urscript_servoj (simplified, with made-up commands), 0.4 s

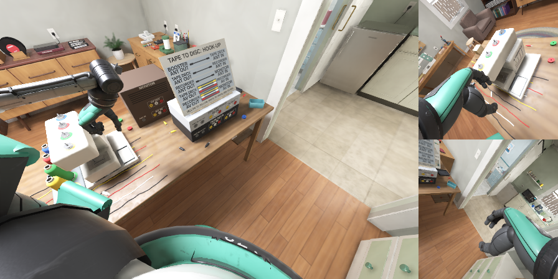R joints 93 113 -47 128 103 -81 20, 314 -398 544, 14 -1 -99, 99 0 14, 44, tips 16 17 125, 24 76 125, 6 76 125, -10 40 66, -21 39 59. L joints 90 95 -94 124 63 -115 142, 294 489 285, 2 2 -100, 46 -89 -1, 47, tips 15 -16 124, 24 -78 125, 6 -78 125, -10 -40 66, -21 -39 59. Torso joints 331. Base. Head 20 48. Camera 93 27 642, 59 23 -77, 34 -94 -2
right: servoj([1.6217, 1.9746, -0.8182, 2.2370, 1.7990, -1.4091, 0.3486])
right: rq_move(139)
right: set_thumb([0.016, 0.017, 0.125])
right: set_index([0.024, 0.076, 0.125])
right: set_middle([0.006, 0.076, 0.125])
right: set_ring([-0.010, 0.040, 0.066])
right: set_little([-0.021, 0.039, 0.059])
left: servoj([1.5724, 1.6662, -1.6381, 2.1631, 1.1034, -2.0014, 2.4827])
left: rq_move(131)
left: set_thumb([0.015, -0.016, 0.124])
left: set_index([0.024, -0.078, 0.125])
left: set_middle([0.006, -0.078, 0.125])
left: set_ring([-0.010, -0.040, 0.066])
left: set_little([-0.021, -0.039, 0.059])
set_torso([0.331])
set_base([0.000, 0.000, 0.0000])
set_head([0.3493, 0.8380])

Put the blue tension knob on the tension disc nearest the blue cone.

right: servoj([1.6223, 1.9755, -0.8186, 2.2372, 1.8001, -1.4088, 0.3480])
right: rq_move(138)
right: set_ring([-0.010, 0.041, 0.065])
left: servoj([1.5573, 1.5559, -1.6327, 2.1477, 1.1473, -2.0237, 2.5645])
left: rq_move(130)
left: set_ring([-0.010, -0.040, 0.065])
